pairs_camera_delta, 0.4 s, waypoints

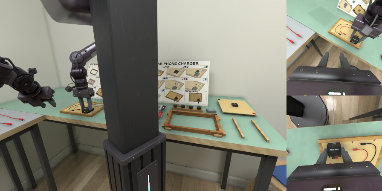R -336 72 848, 6 94 35, -95 -6 31, 43. L -443 44 669, -8 48 87, 98 -9 15, 36. Base. Camera 356, -4 -95 -31

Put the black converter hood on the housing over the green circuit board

R: position x=+1 y=+10 z=+3 rotation rx=+0.1 ry=+0.0 rz=+0.1 grip=-10 | L: position x=+0 y=+0 z=+0 rotation rx=-0.1 ry=+0.0 rz=+0.1 | base forward=+0 left=+0 turn_left=+0.0
